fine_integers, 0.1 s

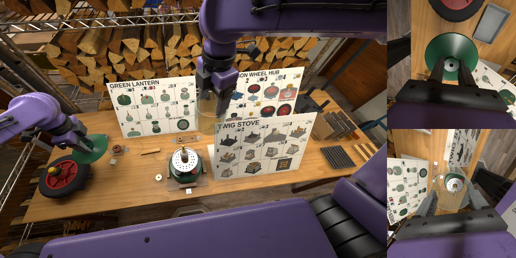R 399 -105 407, 0 -1 -100, -92 -40 0, 72. L 422 351 222, -1 0 -100, 99 12 -1, 34. Base. Camera 120 -10 714, 54 -8 -84, -15 -99 0
39869,-10473,40651,26238,-17133,133,7207,42201,35142,22155,-20815,-23486,75,3430,0,0,0

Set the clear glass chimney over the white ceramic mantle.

36988,-4437,39125,26272,-17143,65,7824,42171,35157,22202,-20827,-23492,84,0,-2,0,4
